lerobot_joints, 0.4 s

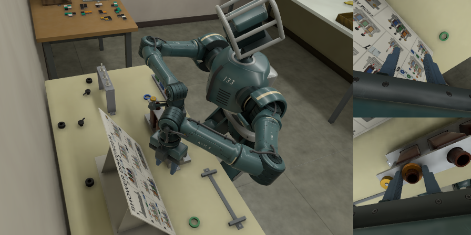R joints 102 1 -90 94 -78 90 103, 357 85 145, 0 -1 -100, -17 -99 1, 38. L joints 107 53 -86 93 101 -107 -107, 470 292 230, 0 0 -100, -53 85 0, 47. Torso joints 292. Base. Camera 724 798 995, -34 -64 -69, -92 39 9
{"right_j1.pos": 102.1, "right_j2.pos": 1.1, "right_j3.pos": -90.1, "right_j4.pos": 94.0, "right_j5.pos": -77.7, "right_j6.pos": 89.6, "right_j7.pos": 102.8, "right_grip.pos": 35, "left_j1.pos": 107.3, "left_j2.pos": 53.3, "left_j3.pos": -86.5, "left_j4.pos": 92.6, "left_j5.pos": 101.3, "left_j6.pos": -106.6, "left_j7.pos": -107.0, "left_grip.pos": 43, "t1.pos": 292.2, "forward.pos": 0.0, "left.pos": 0.0, "turn_left.pos": 0.0}

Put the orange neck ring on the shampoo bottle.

{"right_j1.pos": 101.9, "right_j2.pos": 1.0, "right_j3.pos": -90.3, "right_j4.pos": 94.1, "right_j5.pos": -78.0, "right_j6.pos": 89.3, "right_j7.pos": 102.9, "right_grip.pos": 30, "left_j1.pos": 107.3, "left_j2.pos": 53.3, "left_j3.pos": -86.4, "left_j4.pos": 92.6, "left_j5.pos": 101.3, "left_j6.pos": -106.6, "left_j7.pos": -107.0, "left_grip.pos": 43, "t1.pos": 292.1, "forward.pos": 0.0, "left.pos": 0.1, "turn_left.pos": 0.0}
